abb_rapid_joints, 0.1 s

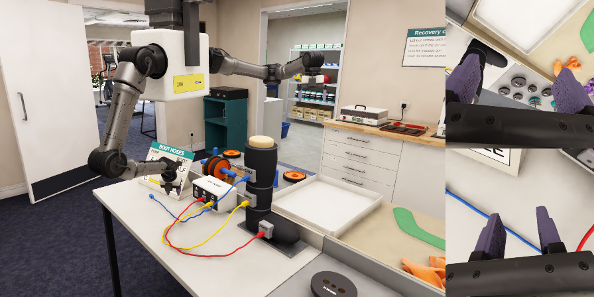R joints -1 31 -93 106 9 -51 -27, -12 -28 891, -18 39 -90, 91 41 0, 42. L joints 62 61 -52 105 80 -100 142, 509 371 1334, 8 -5 -100, 97 24 7, 94. Torso joints 722. Base. Camera 890 -985 1517, -52 80 -30, 84 54 0
T_ROB_R: MoveAbsJ [-0.7,31.1,-92.6,105.6,9.4,-51.1,-26.7], vmax, fine, tool0;
T_ROB_R: g_MoveTo 41.7;
T_ROB_L: MoveAbsJ [62.2,61.0,-52.1,105.0,79.8,-100.5,142.0], vmax, fine, tool0;
T_ROB_L: g_MoveTo 94.0;
Set_torso [722.4];
Set_base [0.0,0.0,0.0];

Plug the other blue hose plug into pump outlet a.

T_ROB_R: MoveAbsJ [1.4,30.1,-97.6,104.5,12.0,-52.4,-33.2], vmax, fine, tool0;
